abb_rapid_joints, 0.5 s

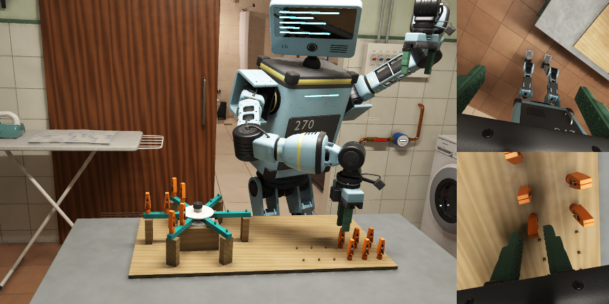R joints 83 37 -72 80 -107 93 -28, 547 -249 947, 0 0 -100, 93 -38 0, 27. L joints 143 28 -85 82 124 -116 63, 404 154 1373, 0 0 -100, 0 -100 0, 110. Torso joints 494. Base. Camera 1293 -1052 1445, -84 47 -27, 47 88 4
T_ROB_R: MoveAbsJ [83.3,36.6,-71.5,80.0,-106.5,93.1,-27.5], vmax, fine, tool0;
T_ROB_R: g_MoveTo 26.7;
T_ROB_L: MoveAbsJ [142.7,28.3,-85.4,82.1,124.0,-115.7,63.4], vmax, fine, tool0;
T_ROB_L: g_MoveTo 110.0;
Set_torso [493.7];
Set_base [0.0,0.0,0.0];

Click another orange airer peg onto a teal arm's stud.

T_ROB_R: MoveAbsJ [81.4,36.1,-72.3,78.7,-107.8,90.6,-28.2], vmax, fine, tool0;
